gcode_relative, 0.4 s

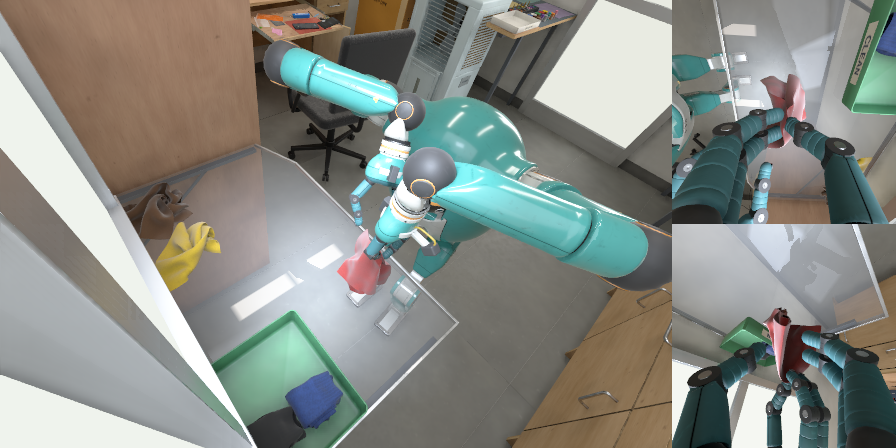R 405 15 1039, 47 26 -84, -68 72 -15, 40, tips 0 -29 145, 12 28 147, -12 28 147. L 457 81 1050, -2 -10 -99, 100 -8 -1, 0, tips 0 8 146, 12 -8 146, -12 -7 147. Base. Camera 814 227 1574, -50 -38 -78, -71 69 12

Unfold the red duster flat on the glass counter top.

T1 G91 G1 X21.6 Y11.4 Z-36.1 A0.0 B0.0 C0.0 S40.2
